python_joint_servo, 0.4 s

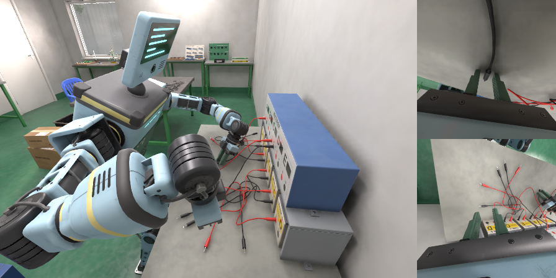R joints 133 73 -81 91 113 -103 2, 475 -429 1066, 3 34 -94, -38 88 30, 28. L joints 101 30 -82 87 105 -90 -96, 458 102 816, -45 -25 -86, 48 -88 1, 28. Torso joints 378. Base. Camera 529 -728 1444, -13 85 -51, 99 14 -3
right.servo_j([2.323, 1.275, -1.416, 1.582, 1.972, -1.798, 0.043])
right.gripper.move(0.028)
left.servo_j([1.755, 0.526, -1.436, 1.520, 1.836, -1.571, -1.677])
left.gripper.move(0.028)
torso.move(0.378)
base.move(0.000, 0.000, 0.000)

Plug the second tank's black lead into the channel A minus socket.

left.servo_j([1.755, 0.526, -1.436, 1.521, 1.835, -1.571, -1.676])
left.gripper.move(0.003)
